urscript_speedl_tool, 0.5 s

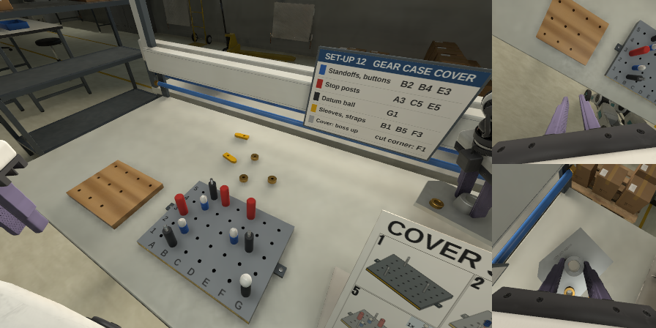R 515 397 306, 34 94 -4, -12 0 -99, 46. L -390 336 210, 0 100 0, 99 0 12, 27. Base. Camera 500, 0 67 74, 100 0 0

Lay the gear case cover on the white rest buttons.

speedl(in_tool([-0.188, 0.046, -0.092, -0.36, -0.01, 0.98]), a=5) # right
rq_move(184) # right
speedl(in_tool([0.000, 0.000, 0.000, 0.00, 0.00, 0.00]), a=5) # left
rq_move(202) # left
set_base([0.000, 0.000, 0.000])
